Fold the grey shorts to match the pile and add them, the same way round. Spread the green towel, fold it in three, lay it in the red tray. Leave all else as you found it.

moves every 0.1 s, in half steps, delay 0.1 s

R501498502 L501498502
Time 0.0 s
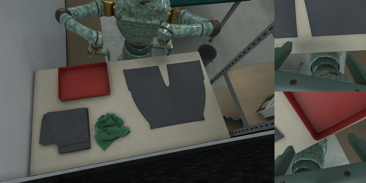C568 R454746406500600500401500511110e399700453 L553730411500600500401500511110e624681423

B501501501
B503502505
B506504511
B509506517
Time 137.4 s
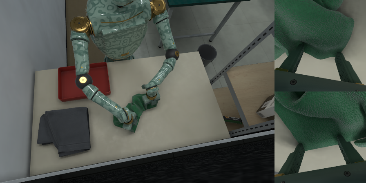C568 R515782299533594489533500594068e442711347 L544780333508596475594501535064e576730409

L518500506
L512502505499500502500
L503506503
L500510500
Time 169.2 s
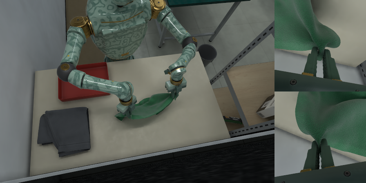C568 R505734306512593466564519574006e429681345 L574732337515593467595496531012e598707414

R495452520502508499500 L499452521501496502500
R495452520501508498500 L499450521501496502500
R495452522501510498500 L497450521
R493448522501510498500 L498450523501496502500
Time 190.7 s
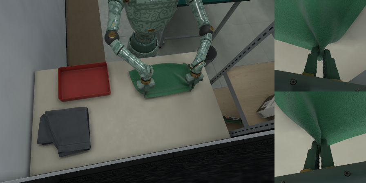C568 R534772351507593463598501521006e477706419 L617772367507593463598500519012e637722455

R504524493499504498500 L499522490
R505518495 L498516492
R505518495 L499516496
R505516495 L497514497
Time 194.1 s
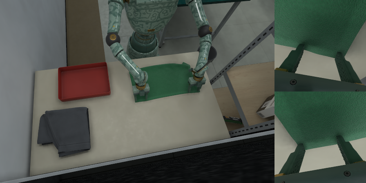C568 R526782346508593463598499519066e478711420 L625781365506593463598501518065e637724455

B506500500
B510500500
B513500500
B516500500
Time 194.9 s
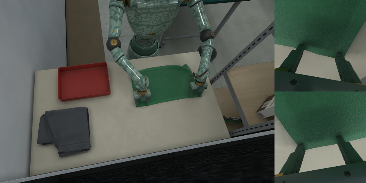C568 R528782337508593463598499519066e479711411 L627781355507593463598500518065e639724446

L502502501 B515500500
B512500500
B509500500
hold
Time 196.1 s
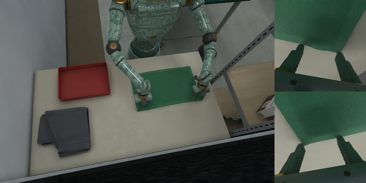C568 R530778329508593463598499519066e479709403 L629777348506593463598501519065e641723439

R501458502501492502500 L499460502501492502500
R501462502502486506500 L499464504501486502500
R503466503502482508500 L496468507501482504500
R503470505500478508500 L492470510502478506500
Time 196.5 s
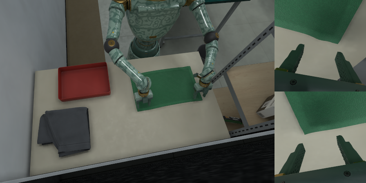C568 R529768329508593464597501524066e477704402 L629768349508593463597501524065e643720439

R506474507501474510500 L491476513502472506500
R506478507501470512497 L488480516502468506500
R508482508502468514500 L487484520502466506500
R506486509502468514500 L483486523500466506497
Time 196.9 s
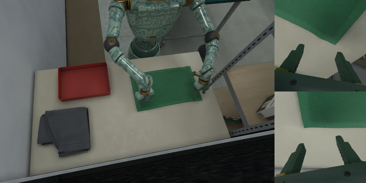C568 R531762330507594466589509545063e478699401 L626763351511594466589506545065e643718438

R509490510504468514500 L481490523500466506500
R509492510503466512500 L480494526502466508500
R511496510501466512500 L478498528502466508500
R511500512501468512500 L477500531502466508500
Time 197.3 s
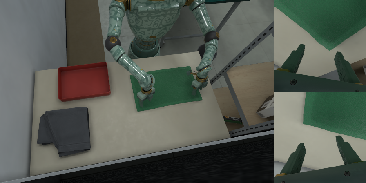C568 R533761332506595470574516565063e480697401 L623761356514594470575510566062e643719438

R512500513502468514500 L475500531502466508500
R511498512502468514500 L474500534502466506500
R514498513501468512500 L472500534502466506500
R514500513503468512497 L470500537502466508500
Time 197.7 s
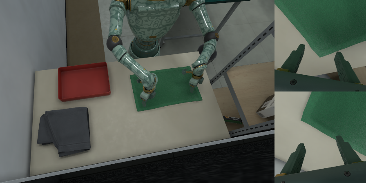C568 R535761335503596471555522581063e482695400 L617761363517595475556512582062e643720439

R514500513504468514500 L470500537502466508500
R514498513502468514500 L470500537502466508497
R514498515501468512500 L468500537502466508500
R514498515501468512500 L469498539502466506500
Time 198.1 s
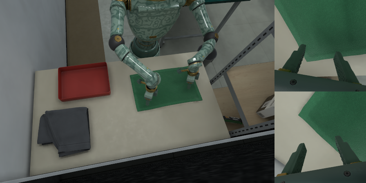C568 R538761337501596473535525590060e485693400 L612761370517596479536514592058e643721439

R514500515501468512500 L469498539502466506500
R516500514502468514500 L469500539502466508500
R516498512504468514500 L469500539502466508500
R514498513504468514500 L469500539502466508500
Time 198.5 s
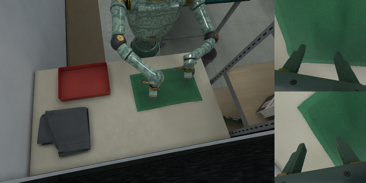C568 R541761340497597474507526596060e488692400 L604761379516597485508514599059e643720439

R514498513501466512500 L468498537500466508500
R514500513501466512497 L468498537500466508500
R514498513501468512500 L468500537502464508500
R514498513501468512500 L470500537502464508500
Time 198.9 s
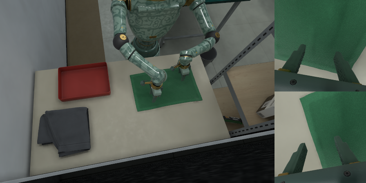C568 R544761343495597475481524595057e492691400 L597761387514598489483513598059e644718438

R512498513502468514500 L470498535502466506500
R511498512502468514500 L471498532502466506500
R513498511503468512500 L473500532502466508500
R511500512503468512500 L475500529502466508497
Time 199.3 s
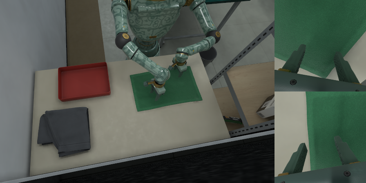C568 R547761345491596474456520588057e495689401 L591761394512599493458511590059e644715437

R511500510502468514500 L476500529502466508500
R511498510502468514500 L476498527500466508500
R508498508501468512500 L477498524500466508500
R508498506501468512500 L479498522502468508500
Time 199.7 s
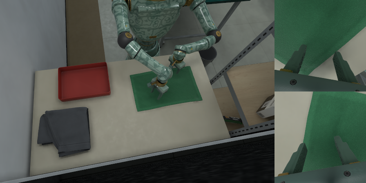C568 R549761347488596473438514577057e498688401 L586761399508600496438508578056e644713437

R506500507501468512500 L483500521502468508500
R506498507503468512497 L486500518502468506500e502504501
R505498505503472512500 L487500514502470506500
R503498503501476510500 L488500511502474506500
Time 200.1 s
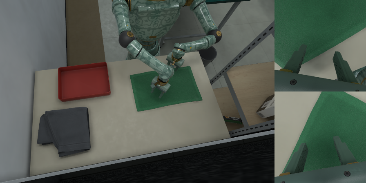C568 R551761348486595471419506558054e500686401 L582761403503600499419503559056e644713436

R501498502500480508500 L492498508499480504500
R501498502502484506500 L495498505499484504500
R501498504501490504500 L497500503501490502500
R501500502
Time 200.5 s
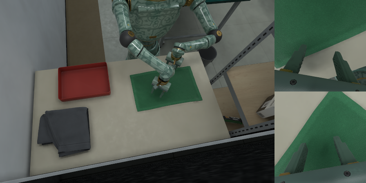C568 R551760348485594470411501546054e501686401 L581761405500600499412500547056e645713437

hold
L501498502
hold
B502497507
B504493518
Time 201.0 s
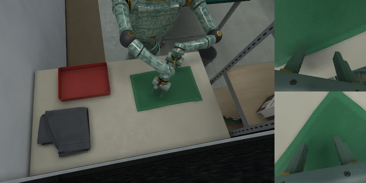C568 R551761348485594470411500545054e501685401 L581762405500600500411500546056e645713437

B507488531
B510484543
B513479554
B516476563
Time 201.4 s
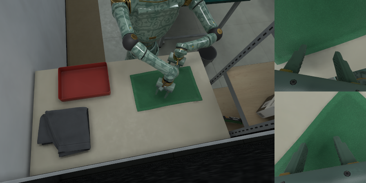C568 R561761346487594469407500538054e506685395 L585761405500600500408500539056e647713442

B518474570
B519472575
B519471578
B520471578
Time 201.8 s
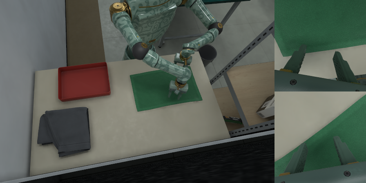C568 R584761343494594467402500519054e521685380 L597762406500600500402500520056e649713454

B519471576
B518473571
B516476565
B514479557
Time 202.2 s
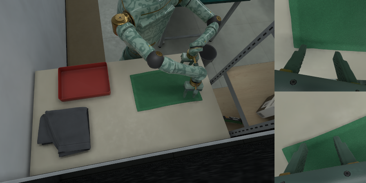C568 R610761346501594466400500496054e541686368 L608762410500600500400500497056e649713469

R501498502 B511482547
B508487535
L498498501 B505492522
hold
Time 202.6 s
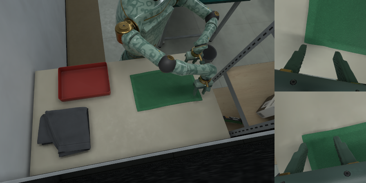C568 R626761351506594467402500482054e555685363 L616762414500600500401500483056e647713478

hold
hold
hold
hold
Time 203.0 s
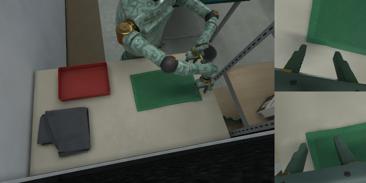C568 R628760352507594467402500481054e556685363 L616761414500600500402500482056e647713479

R505524497 L502524499
R511548493 L502546499
R514558490 L504556499
R514552490 L506552498
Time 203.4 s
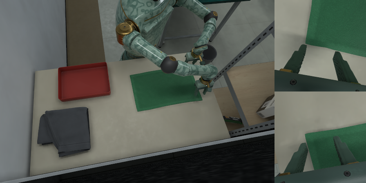C568 R629766351507594467402500481054e557689364 L617766414500600500402500482056e646716480

R511544493 L502544499
R507538496 L502538499
R505532497 L502530499
R504526499 L500524500
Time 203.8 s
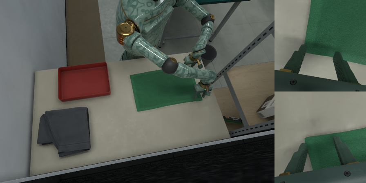C568 R632776349506594467402500481054e560698369 L617776414500600500402500482056e644722481

R502518499 L500518500
R500514500 L498514501
R500510500 L498510501
R500508500500502500500 L500508500
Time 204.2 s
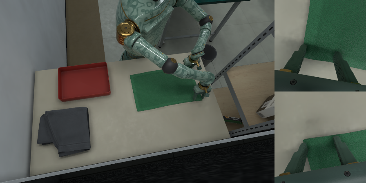C568 R632780349507594467402500481054e561702371 L618780413500600500402500482056e643725481

R500506500 L501506502500500500497
hold
R500504500
hold
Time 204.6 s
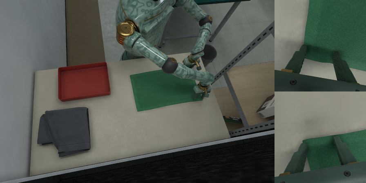C568 R632781349506594467402500481054e562703372 L618782414500600500402500482053e642726481

hold
L500504500
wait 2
R498504501500500500496 L498504501502500499497
R494504500 L496504501500500500505
R494504500500500500496 L494504500500500500505
R492504500 L494504500500498500505
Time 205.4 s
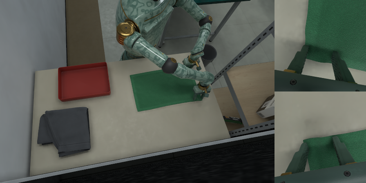C568 R632782349506594466402500481050e562703371 L617782413500600500402500482048e642726481

R492504500500500500496 L492504500502500499505
R491504498 L492504500500500500505
R493504498500500500496 L492504500500500500505
R493504498 L494504500500500500505e494510500
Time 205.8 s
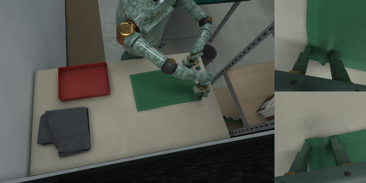C568 R631782349507594466402500481042e561702369 L616782413500600500402500481038e642726481

R493504498500500500496 L494504500502500499505
R491504498 L494504500502500499505
R491504498500500500496 L492504500500500500505
R491504498 L492504500500500500505
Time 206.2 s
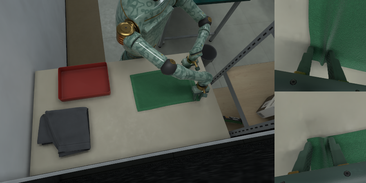C568 R630782349507594466402500481034e559701368 L615782413500600500402500482028e641726480

R493504498500500500496 L494504502501500502505
R493504498 L494504500501500502505
R493504498501500502496 L492504500500500500505
R491504498 L492504500500500500505
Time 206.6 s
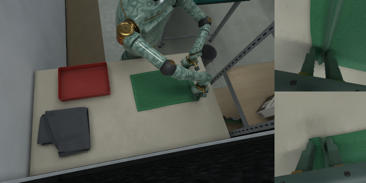C568 R629782349507594466402500481022e559700367 L614782413500600500402500481018e641727480

R489502499500500500496 L490502501500500500505
R489502499 L490502501502500501505
R491502498502500499496 L492502500502500501505
L496502501500500500505
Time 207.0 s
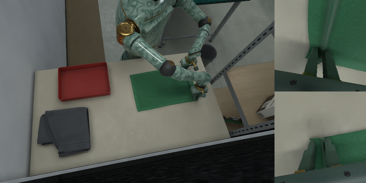C568 R627781348507594466402500481019e557700365 L612782413500600500402500481011e641727479

R498502499501502502496 L498502501500500500505
L498502501500500500505
R498504501500500500496
L498502501500500500505
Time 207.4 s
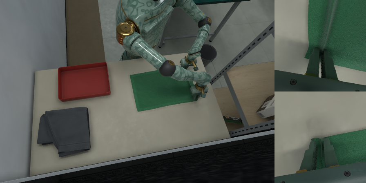C568 R627781348506594466402500482015e557699365 L612781412500600500402500481006e641727478

R500504500500500500496
hold
R498506501501500502497
R498506501
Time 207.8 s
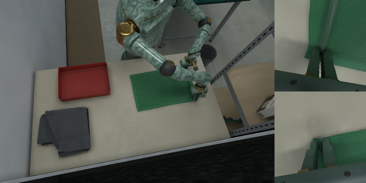C568 R627781348507594466402500481010e557699365 L612781412501600500402501481006e641727478

R498506501500500500497
hold
hold
R498498501 L498494501
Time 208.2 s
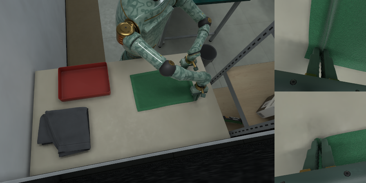C568 R627781348507594466402500482008e557699365 L612781412501600500402501481006e641727478

R496488499 L496484501
R491480498 L494478500
R489474499 L492476500
R489474499 L489474499
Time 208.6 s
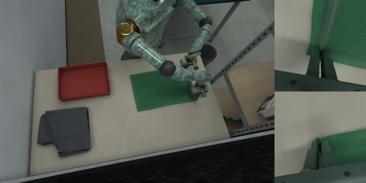C568 R626778348507594466402500481007e556697363 L611778412500600500402500481005e641725478

R489474499 L487474499
R485472500 L485472498
R481468497 L483470496
R476468496 L478466495
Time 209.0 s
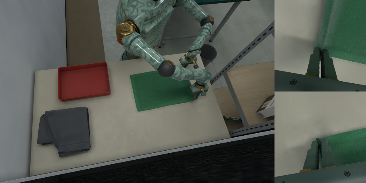C568 R623772348507594466402500481007e554692360 L609773412500600500402500482005e642721476

R474468494 L472466497
R472470497 L470470495
R470472497 L470474495
R467476494 L470476495
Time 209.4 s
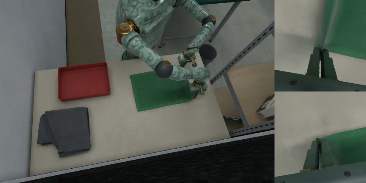C568 R618766346507594466402500481007e549686356 L603766411500600500402500481005e642716471

R466480494 L467480494
R466482494 L466484494
R464486495 L464484495e488496476
R462488495 L461488494
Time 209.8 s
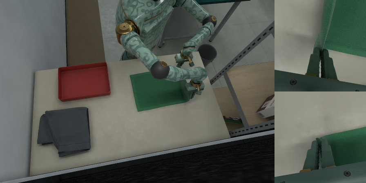C568 R611762345507594466402500481007e543681351 L596762409501600500402501482005e641712466

R461494494 L461494494
R461498494 L461498494
R459504494 L459504494
R459510494 L459510494
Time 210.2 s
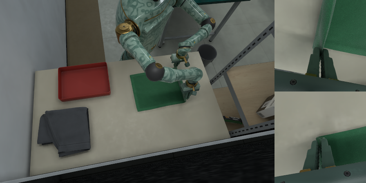C568 R604761344507594466402500481007e536679347 L589761408500600500402500482005e638712461

R459514492 L459514494
R461516494 L461516494
R464518495 L464518495
R468518496 L468518496
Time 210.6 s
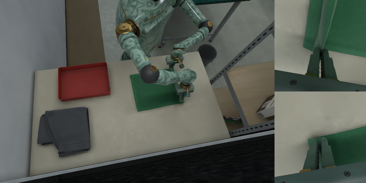C568 R594764342507594466402500481007e529679344 L580764406500600501402500482005e633713456

R472518495 L470518495
R474520496 L472520495
R474522496 L474522496498500501500e480524493
R477522498 L477522498e481526497
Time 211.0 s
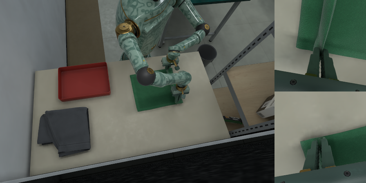C568 R589769341507594466402500482007e525681342 L574769405500600500402500482005e628716452

R479522497 L479522497
R481524497 L481524499
R483526498 L485526498
R490516501 L491516498
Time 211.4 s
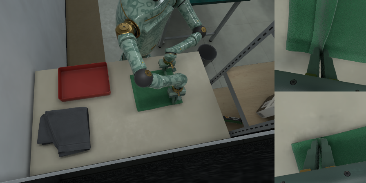C568 R584774340507594466402500481007e522683340 L569774404500600500402500481005e625721451

hold
hold
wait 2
R498506501 L498506501
R498512501 L496512501
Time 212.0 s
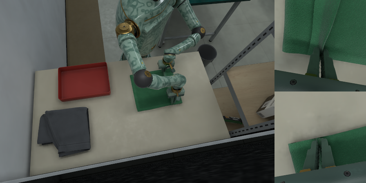C568 R583775340506594466402500481007e521684340 L569775404500600500402500481005e623722451

R494512500 L494512502
R492508500500500500513 L492508500500500500515
R485504500501500502500 L487504497501500502500
R481502497500500506520 L483502496500500506521
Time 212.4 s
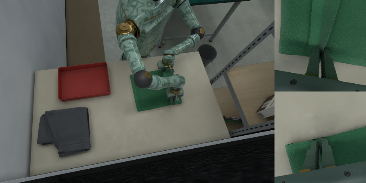C568 R583777340506594466402500482008e521686340 L568777404500600500402500481006e622724451

R476500496498500509500 L476500496498500509500
R474500496499500511500 L472500497497500511500
R474500496499500513500 L474500496497500511500
R476498496497500513500 L477498498497500513500
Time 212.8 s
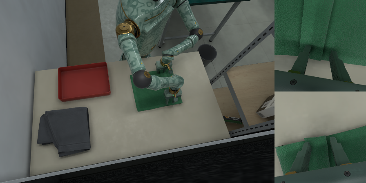C568 R578778339501594466402494482040e520685340 L563778403494600499402494481040e620726451

R479498497497500513500 L477498498497500513500
R479498497497500513500 L479498497497500513500
R479498497497500513500 L479500497497500513500
R481498497497500513500 L481500499499500511500e494522510
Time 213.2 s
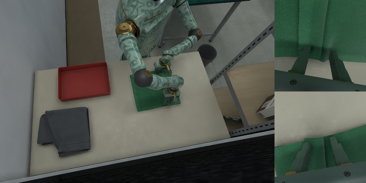C568 R573778338492593464403485482040e522683340 L558778402485599497403485482040e620729453

R485496498498500509500e498504499 L483498498498500509500
R487496499499500504500e491508496 L485496498500500506500
R487490499e489504497 L487490497
R489484499501500502500e484500496 L490484501
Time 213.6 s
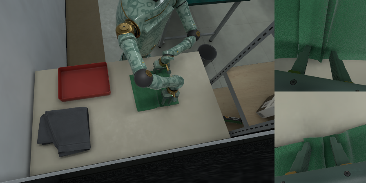C568 R570777337487592463404479482040e521684340 L555777402478598496404478482040e618732454

R494474500 L494474500
R494470500 L494470500
R496478499 L496478499
hold
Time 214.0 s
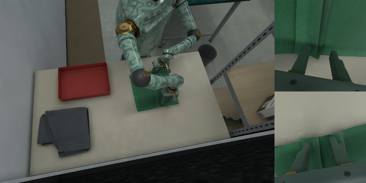C568 R568773337486592463404478482040e518682340 L553773401478597496404478482040e618729451

hold
hold
L501500502
R509500502499500498492 L511500503499500498492
R524500504500500494500 L531502507501500496500
